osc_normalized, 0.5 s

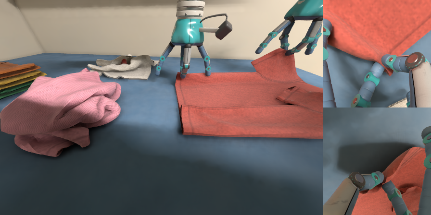R 591 -310 86, 1 1 -100, -99 -11 -1, 0, tips 0 3 120, 75 0 122, 0 17 120, -76 0 122. L 492 -2 35, 0 0 -100, -99 -11 0, 0, tips 0 17 121, 75 0 122, 0 4 122, -76 0 122. Base. Head 9 37. Camera 164 13 149, 79 12 -61, 15 -99 0

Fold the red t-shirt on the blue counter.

[-0.379, -0.040, 0.177, -0.002, -0.003, 0.000, 1.00, 0.000, 0.000, 0.000, 0.000, 0.000, 0.000, 0.000, 0.000, 0.000, 0.000, 0.000, 0.000, -0.118, -0.014, 0.073, 0.013, 0.006, 0.000, 1.00, 0.000, 0.000, 0.000, 0.000, 0.000, 0.000, 0.000, 0.000, 0.000, 0.000, 0.000, 0.000, 0.000, 0.000, 0.000, 0.000, 0.000]
